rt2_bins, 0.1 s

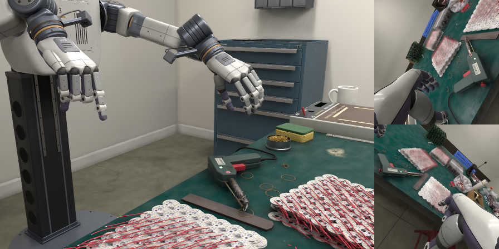R 563 -289 172, 0 0 -100, 100 0 0, 72, tips 15 -12 123, 15 106 124, 6 44 74, -10 40 66, -21 39 60. L 711 52 133, 22 26 -94, -93 36 -12, 56, tips 15 -11 125, 21 -82 125, 4 -82 125, -12 -83 122, -28 -85 109. Camera 1119 -686 326, -59 76 -27, 79 61 0

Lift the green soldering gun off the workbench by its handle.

0 128 128 128 128 128 128 65 128 128 128 128 128 128 128 128 128 128 128 128 128 128 128 136 120 118 135 125 121 105 128 128 128 128 128 128 128 128 128 128 128 128 128 128 128
